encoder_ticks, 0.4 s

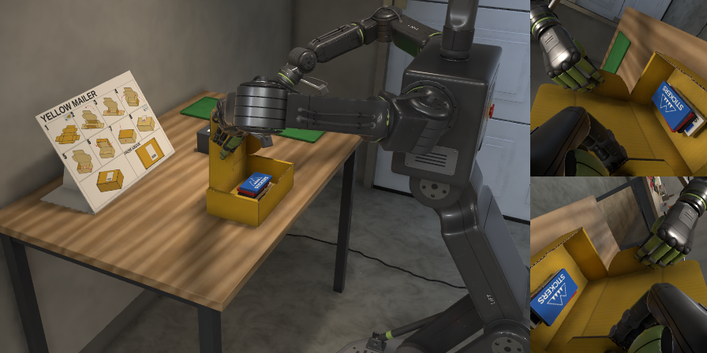R joints 97 45 -109 102 98 -27 -48, 536 -94 990, 48 4 -88, -1 100 5, 0, tips 16 31 123, 21 44 123, 4 45 124, -13 47 122, -27 49 109. L joints 107 43 -123 103 107 -19 -51, 535 100 990, 48 -4 -88, -1 100 -5, 0, tips 16 -31 123, 20 -46 122, 5 -45 123, -13 -47 122, -27 -49 109. Torso joints 458. Base. Camera -127 1270 1655, 37 -79 -48, -90 -43 1
3155,2560,804,3205,3162,1735,1504,0,16,31,123,21,44,123,4,45,124,-13,47,122,-27,49,109,3265,2533,649,3214,3266,1833,1467,0,16,-31,123,20,-46,122,5,-45,123,-13,-47,122,-27,-49,109,458,0,0,2048

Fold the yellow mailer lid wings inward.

3162,2568,778,3237,3081,1773,1564,0,17,43,120,20,39,121,5,43,123,-13,48,122,-27,48,109,3287,2533,601,3247,3155,1893,1560,0,17,-43,120,19,-38,121,5,-42,122,-13,-47,122,-27,-50,109,458,0,0,2048
